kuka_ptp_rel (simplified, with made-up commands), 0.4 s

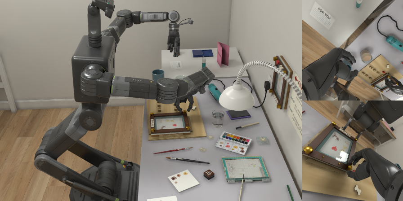R joints 87 4 -95 56 117 -101 -123, 454 -6 60, -1 1 -100, -100 7 1, 25, tips 15 27 124, 24 67 125, 6 67 125, -10 40 66, -21 40 59. L joints 116 79 -109 87 119 -90 92, 421 402 202, -9 -88 -47, -5 -46 88, 23, tips 15 -27 124, 24 -66 125, 6 -66 125, -10 -40 66, -21 -39 59. Torso joints 233. Base. Camera 381 -1607 1117, -5 85 -53, 100 3 -5

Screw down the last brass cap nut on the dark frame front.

R: PTP_REL {A1 0.95, A2 -4.26, A3 -3.58, A4 -2.39, A5 -3.68, A6 -4.53, A7 -14.20}
R: GRIP(13.5)
R: SET_thumb({thumb_x 0.1, thumb_y 3.3, thumb_z 0.0})
R: SET_index({index_x 0.0, index_y -5.9, index_z 0.1})
R: SET_middle({middle_x 0.0, middle_y -6.2, middle_z 0.1})
L: PTP_REL {A1 0.13, A2 0.00, A3 0.08, A4 0.15, A5 -0.03, A6 -0.09, A7 0.20}
L: GRIP(23.5)
